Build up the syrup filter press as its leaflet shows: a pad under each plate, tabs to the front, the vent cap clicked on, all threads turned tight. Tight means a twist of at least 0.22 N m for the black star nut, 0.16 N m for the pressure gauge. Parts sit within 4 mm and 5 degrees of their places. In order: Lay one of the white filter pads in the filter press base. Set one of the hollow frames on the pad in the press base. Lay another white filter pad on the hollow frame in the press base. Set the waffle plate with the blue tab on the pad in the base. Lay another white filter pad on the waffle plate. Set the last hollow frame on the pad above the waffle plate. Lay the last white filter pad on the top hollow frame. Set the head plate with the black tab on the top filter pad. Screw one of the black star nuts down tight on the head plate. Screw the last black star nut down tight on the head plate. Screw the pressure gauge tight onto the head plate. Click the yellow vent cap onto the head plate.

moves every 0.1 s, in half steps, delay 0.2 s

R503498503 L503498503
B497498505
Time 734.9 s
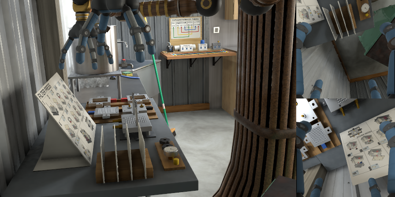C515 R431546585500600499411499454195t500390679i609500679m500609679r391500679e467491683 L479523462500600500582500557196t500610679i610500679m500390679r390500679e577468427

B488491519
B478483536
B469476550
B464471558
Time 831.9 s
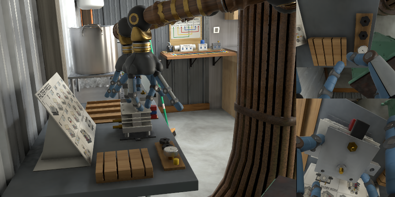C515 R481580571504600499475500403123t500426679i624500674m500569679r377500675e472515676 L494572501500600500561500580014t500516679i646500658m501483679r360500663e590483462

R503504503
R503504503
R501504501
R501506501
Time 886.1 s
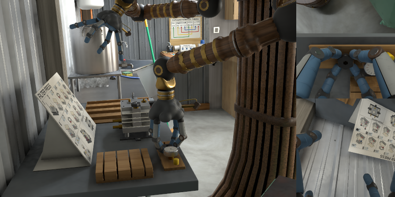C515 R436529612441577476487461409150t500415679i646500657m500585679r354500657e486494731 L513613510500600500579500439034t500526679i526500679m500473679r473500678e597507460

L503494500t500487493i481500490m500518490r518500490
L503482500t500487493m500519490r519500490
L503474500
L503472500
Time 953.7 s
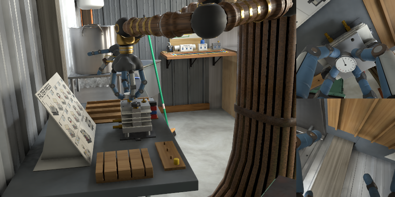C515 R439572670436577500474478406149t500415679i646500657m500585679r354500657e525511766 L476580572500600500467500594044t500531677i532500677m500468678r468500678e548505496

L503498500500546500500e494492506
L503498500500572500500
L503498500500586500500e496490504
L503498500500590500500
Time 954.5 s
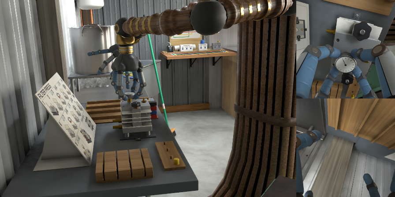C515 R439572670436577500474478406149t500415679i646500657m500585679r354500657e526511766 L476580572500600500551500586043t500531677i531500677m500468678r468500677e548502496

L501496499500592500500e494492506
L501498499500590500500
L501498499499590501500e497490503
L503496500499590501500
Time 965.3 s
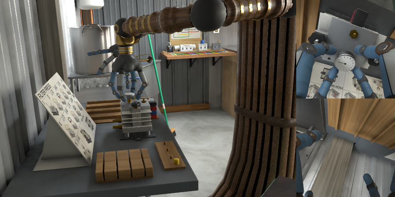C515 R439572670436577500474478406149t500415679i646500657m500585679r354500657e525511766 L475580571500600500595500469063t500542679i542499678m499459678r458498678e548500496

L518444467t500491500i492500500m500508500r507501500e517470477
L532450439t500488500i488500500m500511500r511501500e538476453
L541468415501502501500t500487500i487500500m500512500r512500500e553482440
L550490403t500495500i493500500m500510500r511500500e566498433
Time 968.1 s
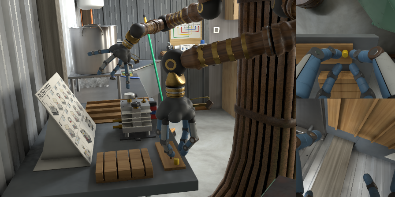C515 R439572670436577500474478406149t500415679i646500657m500585679r354500657e525511766 L519605484499600500579500439032t500526679i526500679m500474679r474500679e616509455

L501528501
L503528500
L503526500
L501522501500500500500
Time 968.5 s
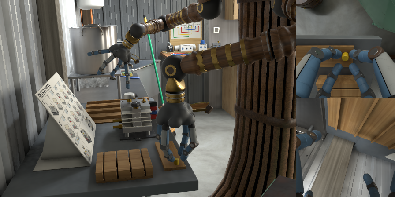C515 R439572670436577500474478406149t500415679i646500657m500585679r354500657e525511766 L519610484500600500579500439032t500526679i526500679m500474679r474500679e616511455

L501512501
hold
Lt500497500i497500500m500503500r503500500
Lt500491500i491500500m500509500r509500500
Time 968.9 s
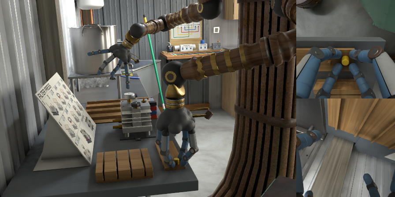C515 R439572670436577500474478406149t500415679i646500657m500585679r354500657e525511766 L519614484500600500580500439032t500526679i526500679m500474679r474500679e615514456

Lt500495499i496500499m500504499r504500499
Lt500494497i491500496m500509496r509500496
Lt500490495i485500492m500515492r515500492
Lt500488494i482500491m500518491r518500491
Li485500493
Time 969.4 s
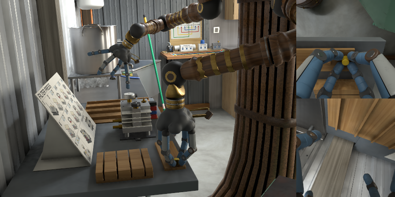C515 R439572670436577500474478406149t500415679i646500657m500585679r354500657e525511766 L519614484500600500579500439019t500519678i519500678m500481678r481500678e615515456

hold
L503498500r514500492
L503496500i486500492
L503494500
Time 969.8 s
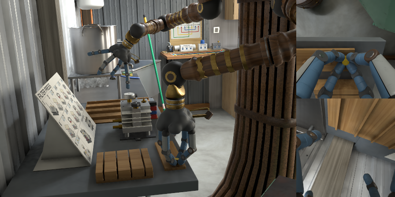C515 R439572670436577500474478406149t500415679i646500657m500585679r354500657e525511766 L519614484500600500579500439012t500516677i516500677m500485677r485500677e615514456

L503484500e493486499
L503474500
L501472499
L501478499
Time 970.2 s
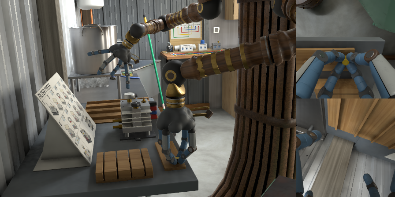C515 R439572670436577500474478406149t500415679i646500657m500585679r354500657e525511766 L519613484500600500580500439012t500516677i516500677m499485677r485500677e615513456

L501486501
hold
hold
hold
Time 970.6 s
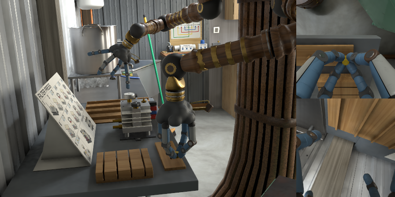C515 R439572670436577500474478406149t500415679i646500657m500585679r354500657e525511766 L519608484500600500579500439012t500516677i516500677m499485677r485500677e616510455

L500478508
L496456524
L489444551
L483442575e455474506
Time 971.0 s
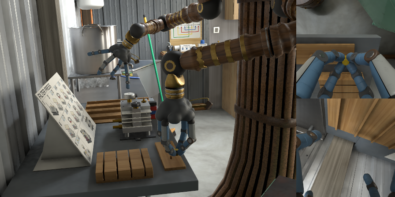C515 R439572670436577500474478406149t500415679i646500657m500585679r354500657e525511766 L518605485500600500580500439012t500516677i516500677m499485677r485500677e616510455

L478446591e446476509
L476450596e438484515
L477454598e435486518
L477452598e432482521
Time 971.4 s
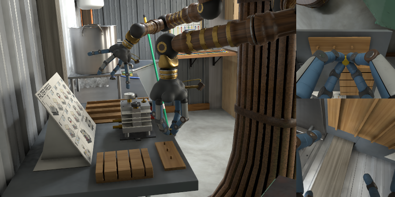C515 R439572670436577500474478406149t500415679i646500657m500585679r354500657e525511766 L514592503499600500580500439012t500516677i516500677m499485677r485500677e608504456

L477450598e427482526
L473450597i485501491m501513492e425484531
L472458598e417484539
L470466599e417486545
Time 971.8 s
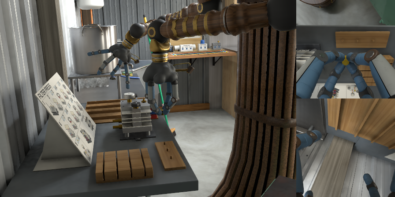C515 R439572670436577500474478406149t500415679i646500657m500585679r354500657e525511766 L508582525500600500580500439012t500516677i516500677m499485677r485500677e593500461

L467470602500502500500e414494551
L467476602e413492558
L467486602e417502562
L464486599e422502566
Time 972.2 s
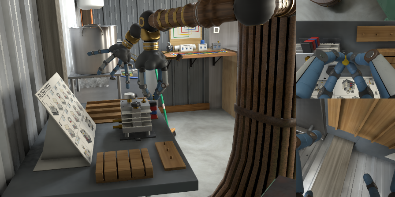C515 R439572670436577500473478406149t500415679i646500657m500585679r354500657e525511766 L501575547500600499579499439012t500516677i516500677m500485677r485500677e574496470

L470502594e430510566
L476516580e444516557
L486530545e468520536
L496536516e489524514
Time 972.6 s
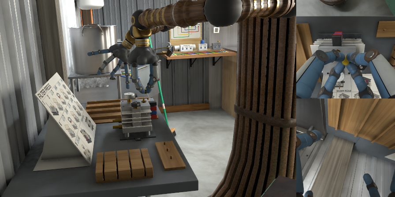C515 R439571671436577500474478406149t500415679i646500657m500585679r354500657e525511766 L492574569501600499579499439012t500516677i516500677m500485677r485500677e557496485

L501522501e499518504
Le500506500
L504498499501500501500
hold
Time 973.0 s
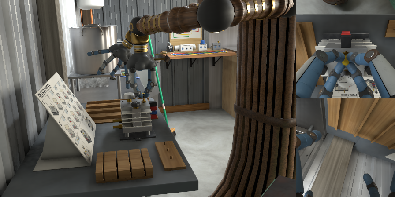C515 R439571670436577500474478406149t500415679i646500657m500585679r354500657e525511766 L491580574500600500579499439012t500516677i516500677m500485677r485500677e552500490

hold
hold
L504500496
hold
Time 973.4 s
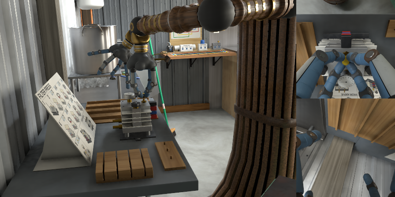C515 R439572671436577500474478406149t500415679i646500657m500585679r354500657e525511766 L491579574500600500579500439012t500516677i516500677m500485677r485500677e552500490

hold
Li485500491m500512493r514501492
hold
hold
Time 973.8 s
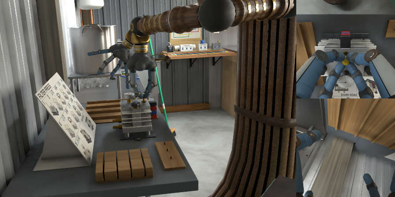C515 R439572670436577500474478406149t500415679i646500657m500585679r354500657e525511766 L491580573500600500579500439012t500516677i516500677m500485677r485500677e553500489

Lt500484490i476500484m501522486r523500485
L504502499t500477485i467500475m501531477r533500476
L504504499t500477484i466500474m501532476r533500475
L503508500r533500475
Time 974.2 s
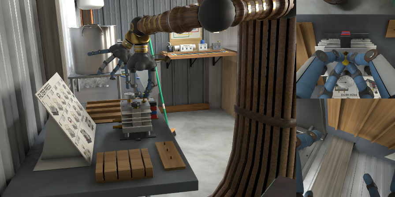C515 R439572670436577500474478406149t500415679i646500657m500585679r354500657e525511766 L491580573500600500579500439011t500516677i515500677m499485677r485500677e553500489

L503508500
L503508500
L503510500
L503510500
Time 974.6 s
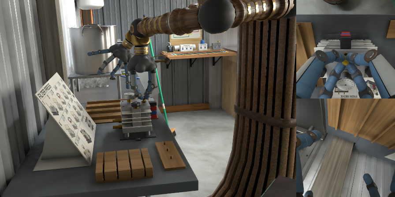C515 R439572670436577500474478406149t500415679i646500657m500585679r354500657e525511766 L491582573500600500579500439010t500515676i515500676m499485676r485500676e553501489

L504508499
L504510499
L503516500
L503520500
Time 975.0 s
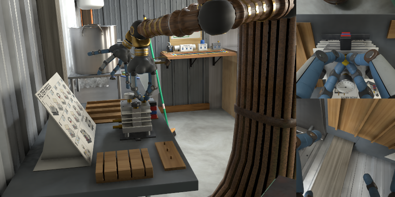C515 R439571671436577500474478406149t500415679i646500657m500585679r354500657e525511766 L491583573500600500579500439010t500515676i515499676m499485676r485500676e553502490

L504520499i467501476m501533475
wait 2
L504508499
L504498499
L504496499
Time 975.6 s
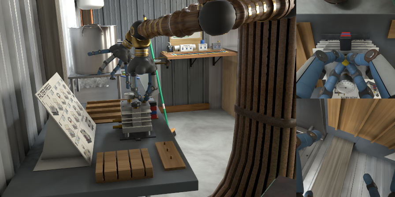C515 R439572671436577500474478406149t500415679i646500657m500585679r354500657e525511766 L491584573499600500579500439010t500515676i515499676m499486676r485500676e553503490

L504496499
hold
hold
hold
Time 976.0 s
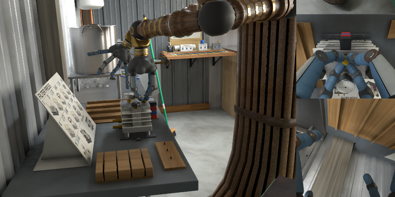C515 R438572670436577500474478406149t500415679i646500657m500585679r354500657e525511766 L491583573500600500579500439010t500515676i515500676m500486676r485500676e553503490

hold
Lt500488493i482500489m500518489r518500489
Lt500499500i499500500m500501500r501500500
L504496499t500501500i501500500m500499500r499500500
Lt500501499i501500499m500499499r499500499
Lt500502499i501500499m500499499r499500499
